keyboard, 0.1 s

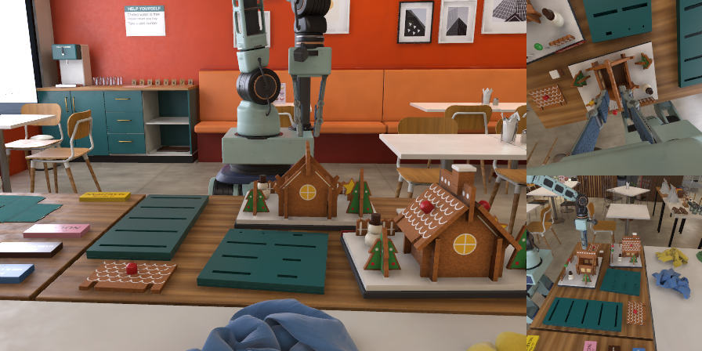R 105 156 1101, 0 100 1, -100 0 7, 25. Base. Camera 382, 0 24 97, 100 1 0

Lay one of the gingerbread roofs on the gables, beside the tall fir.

> r10
